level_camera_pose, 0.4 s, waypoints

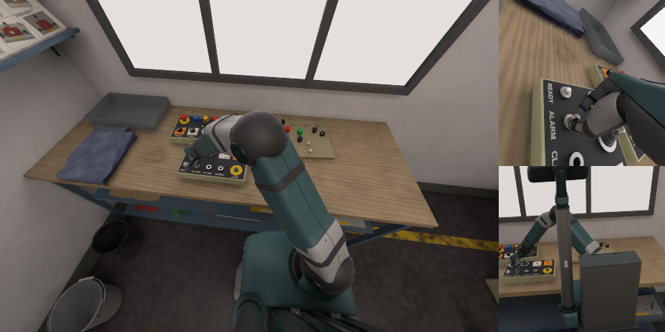R -262 659 475, -3 100 3, -69 -4 72, 1, tips 16 34 124, 16 56 125, 7 45 63. Base. Camera 747, 0 82 57, 100 0 0
R434665369497600503431496572001t500500500i500500500m500500500 B500500500

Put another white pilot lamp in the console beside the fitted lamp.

R434664369498600503430496572000t501512496i502489496
